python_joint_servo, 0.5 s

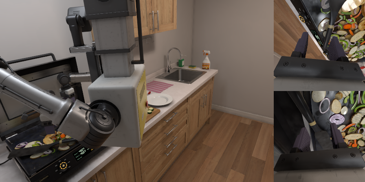R joints 66 57 -61 106 79 -103 -24, 501 -340 1156, -1 -3 -100, -93 38 0, 50. L joints 131 10 -129 122 -68 49 -67, 385 33 1190, 6 3 -100, 39 -92 -1, 50. Torso joints 567. Base. Camera -202 683 1674, 18 -90 -39, -98 -16 -8
right.servo_j([1.160, 1.003, -1.069, 1.843, 1.387, -1.799, -0.419])
right.gripper.move(0.050)
left.servo_j([2.281, 0.173, -2.259, 2.138, -1.186, 0.856, -1.165])
left.gripper.move(0.050)
torso.move(0.567)
base.move(0.000, 0.000, 0.000)

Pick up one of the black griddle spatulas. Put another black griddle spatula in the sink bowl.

right.servo_j([1.190, 0.979, -1.089, 1.700, 1.352, -1.789, -0.761])
left.servo_j([2.202, -0.025, -2.290, 2.047, -1.256, 0.767, -0.964])
